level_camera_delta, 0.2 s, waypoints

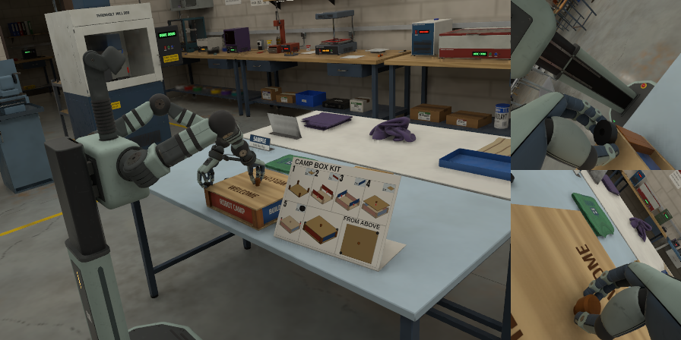R -65 695 1787, 0 100 3, 60 -2 80, 20, tips 13 22 104, 21 52 105, 6 55 105, -8 36 47. L -277 705 1816, -1 100 0, 81 1 58, 22, tips 14 -19 104, 20 -56 106, 5 -52 105, -8 -37 46. Base. Camera 1613, -3 34 94, 99 10 0

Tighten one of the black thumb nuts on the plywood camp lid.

R500500500500500500485t502523492i497487495m500489496r500500500 L500500502500494500501t499500500i501501500m500499500r500500500 B500500500
